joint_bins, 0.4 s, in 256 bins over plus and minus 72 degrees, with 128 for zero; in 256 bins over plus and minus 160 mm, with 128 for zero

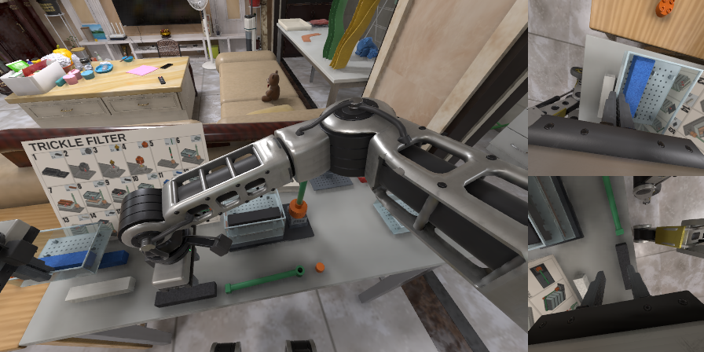R joints 83 -15 -105 93 -97 77 11, 256 144 880, 0 -1 -100, -99 -14 0, 39. L joints 52 104 -81 121 -97 61 -62, 255 450 881, 0 0 -100, 99 15 0, 3. Torso joints 441. Base. Camera 119 -2 1313, 67 -2 -74, -3 -100 0

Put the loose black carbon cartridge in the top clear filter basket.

117 121 117 119 120 120 131 90 128 128 128 128 128 128 128 0 128 128 128 128
